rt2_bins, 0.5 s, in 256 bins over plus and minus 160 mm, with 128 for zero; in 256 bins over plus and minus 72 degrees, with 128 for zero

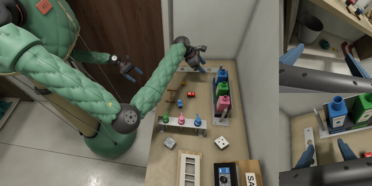R 821 37 918, 61 -6 -79, -10 -99 -1, 62. L 397 130 756, 79 -43 -44, -31 -89 33, 110. Base. Camera 640 -683 1693, -19 57 -80, 98 8 -17

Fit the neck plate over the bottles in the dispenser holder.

0 87 185 104 128 131 127 110 128 128 128 128 128 128 0 128 128 128
